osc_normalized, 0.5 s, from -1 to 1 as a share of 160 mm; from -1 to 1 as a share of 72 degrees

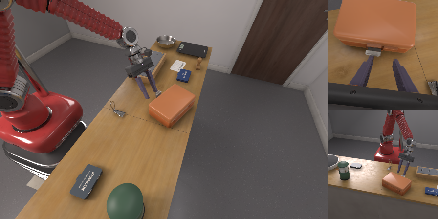R 561 277 959, 46 -18 -87, -37 -93 -1, 51. Camera 780 -266 1521, -17 63 -76, 95 32 5

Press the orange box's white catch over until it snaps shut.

[0.096, -0.040, 0.059, 0.000, 0.000, 0.000, 0.21]
